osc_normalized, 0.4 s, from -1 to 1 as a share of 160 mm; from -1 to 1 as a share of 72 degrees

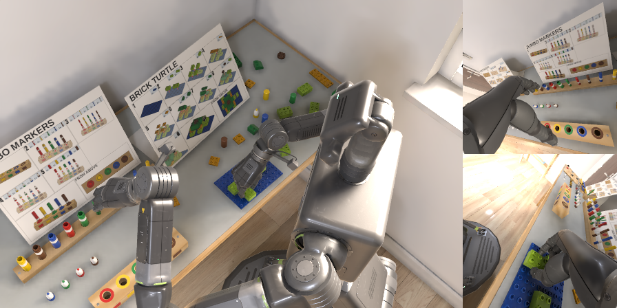R 234 -158 32, -1 0 -100, 47 88 -1, 14, tips 15 28 124, 15 68 125, 7 45 63, -10 43 56, -22 42 51. L 469 136 335, 0 0 -100, -100 0 0, 96, tips 15 12 123, 21 -106 124, 4 -106 125, -13 -107 122, -28 -104 102. Base. Camera 92 596 1455, 14 -51 -85, -95 -32 4

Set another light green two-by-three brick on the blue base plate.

[0.006, 0.007, -0.015, 0.000, 0.000, -0.004, 1.00, 0.000, 0.000, 0.000, 0.000, 0.000, 0.000, 0.000, 0.000, 0.000, 0.000, 0.000, 0.000, 0.000, 0.000, 0.000, 0.000, 0.000, 0.000, 0.000, 0.000, 0.000, -1.00, 0.000, 0.000, 0.000, 0.000, 0.000, 0.000, 0.000, 0.000, 0.000, 0.000, 0.000, 0.000, 0.000, 0.000, 0.000, 0.000, 0.000, 0.000]
